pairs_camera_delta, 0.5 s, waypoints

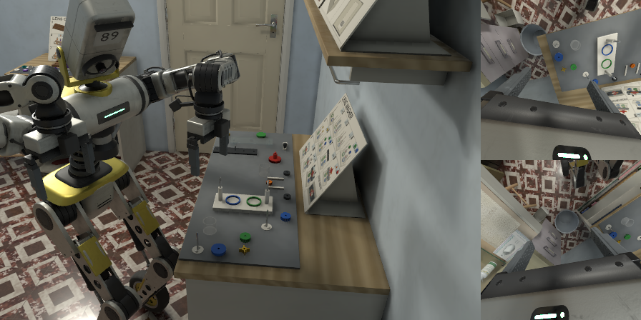R -366 42 837, -2 87 50, 52 -41 75, 110. L -75 0 975, -2 87 49, 52 -41 75, 110. Base. Camera 1539, 2 -87 -50

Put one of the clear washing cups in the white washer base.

R: position x=-1 y=+0 z=+0 rotation rx=+0.0 ry=+0.1 rz=-0.1 | L: position x=-2 y=+1 z=-1 rotation rx=+0.1 ry=+0.1 rz=+0.0 | base forward=+0 left=+0 turn_left=+2.2
